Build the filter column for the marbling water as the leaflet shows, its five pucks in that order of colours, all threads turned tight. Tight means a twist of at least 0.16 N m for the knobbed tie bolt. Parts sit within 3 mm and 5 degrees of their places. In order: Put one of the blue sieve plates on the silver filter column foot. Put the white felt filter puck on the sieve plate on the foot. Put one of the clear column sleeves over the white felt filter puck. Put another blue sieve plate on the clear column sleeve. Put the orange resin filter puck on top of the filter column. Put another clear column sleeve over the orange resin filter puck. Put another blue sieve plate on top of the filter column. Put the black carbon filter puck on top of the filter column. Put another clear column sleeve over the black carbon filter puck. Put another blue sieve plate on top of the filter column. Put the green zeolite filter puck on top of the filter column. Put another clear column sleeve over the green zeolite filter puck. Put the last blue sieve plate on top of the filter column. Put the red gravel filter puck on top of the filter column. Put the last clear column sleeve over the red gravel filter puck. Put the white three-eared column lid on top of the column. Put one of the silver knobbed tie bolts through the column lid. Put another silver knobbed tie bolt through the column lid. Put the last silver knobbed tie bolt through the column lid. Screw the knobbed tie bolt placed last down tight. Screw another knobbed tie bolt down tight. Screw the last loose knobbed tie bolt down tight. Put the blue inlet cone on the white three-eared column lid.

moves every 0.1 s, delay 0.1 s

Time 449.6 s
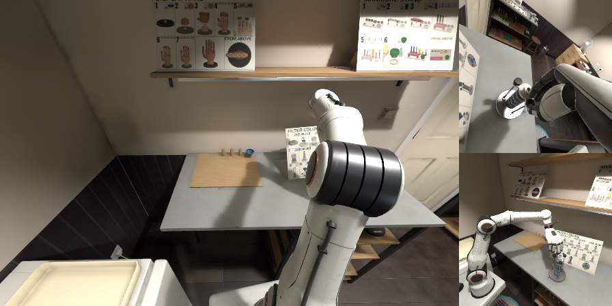C536 R617608376500600498596500472015t521548677i534584678m509585678r486557594l470555585e543539284

R499497497502462499500
R499497498502463500500
R499498498502465500500
R500498497502465499500
R501498497502468499500
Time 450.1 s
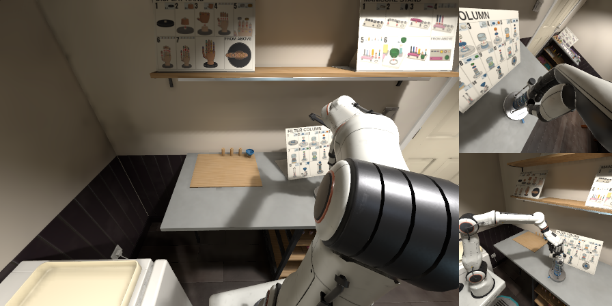C536 R617608376500600499588500547015t521548677i534584678m509585678r486557594l470555585e537536268

R501498498502472500500
R501498498501474500500
R501499498501474500500
R501499499501474500500
R501499499502477501500
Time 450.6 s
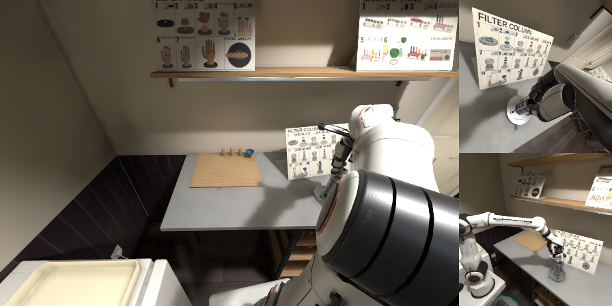C536 R617607376501600499558500581015t521548677i534584678m509585678r486557594l470555585e537536266

R501498499502485501500
R501498499501493500500
hold
hold
hold
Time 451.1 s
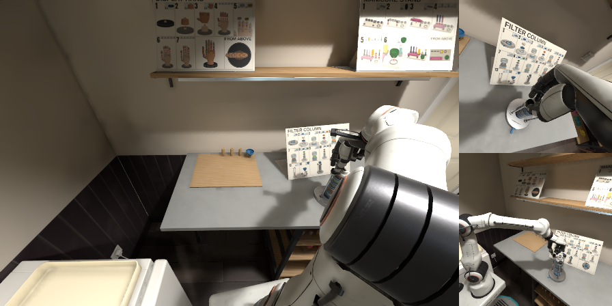C536 R618607376501600501541499591015t521548677i534584678m509585678r486557594l470555585e538536267

hold
hold
R499500500
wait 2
R500500500
R500506500
R500511499500502500500
R499509499500511501500
